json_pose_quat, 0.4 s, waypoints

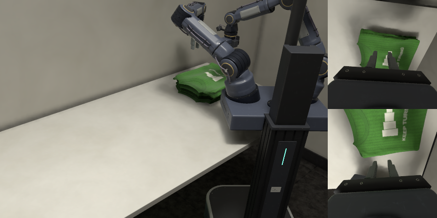R 360 168 243, 0 0 -100, 64 -77 0, 30. L 535 324 243, -1 0 -100, 64 -77 -1, 30. Base. Camera -1467 620 961, 87 -6 -49, -4 -100 4
{"right": {"position": [0.360, 0.168, 0.243], "rotation": [0.000, 0.941, 0.339, 0.001], "gripper": 0.030}, "left": {"position": [0.535, 0.324, 0.243], "rotation": [0.002, -0.940, -0.341, 0.002], "gripper": 0.030}, "base": [0.000, 0.000, 0.000]}

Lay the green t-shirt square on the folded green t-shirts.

{"right": {"position": [0.340, 0.158, 0.261], "rotation": [0.000, 0.941, 0.340, 0.002], "gripper": 0.053}, "left": {"position": [0.498, 0.332, 0.261], "rotation": [0.003, -0.940, -0.341, 0.002], "gripper": 0.053}}
